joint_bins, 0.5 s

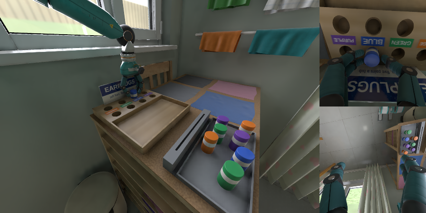R joints 118 74 -70 88 -64 114 137, 428 -270 465, 0 0 -100, 0 100 0, 126, tips 0 -75 146, 12 74 147, -12 74 147. L joints 67 89 -83 88 -83 62 -161, 419 511 60, 0 2 -100, -99 -11 0, 39, tips 0 28 146, 12 -28 146, -12 -27 147. Torso joints 481. Base. Head 46 31. Camera 171 64 278, 59 61 -52, 72 -70 0

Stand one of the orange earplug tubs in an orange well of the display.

127 128 128 128 128 127 128 255 128 128 128 128 128 128 128 128 128 139 132 121 131 132 132 127 87 128 128 128 128 128 128 128 128 128 129 128 128 128 128 128
